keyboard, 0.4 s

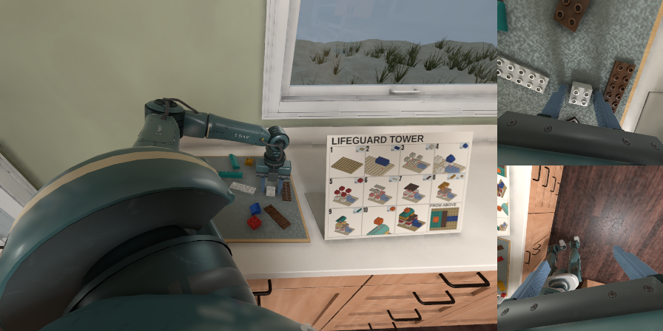R 445 32 -123, 0 100 0, 54 0 -84, 110. L 81 470 477, -1 100 0, 99 1 -14, 48. Base. Head 57 37. Camera 498, 0 60 80, 100 0 0

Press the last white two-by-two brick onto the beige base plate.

L> s1 x40
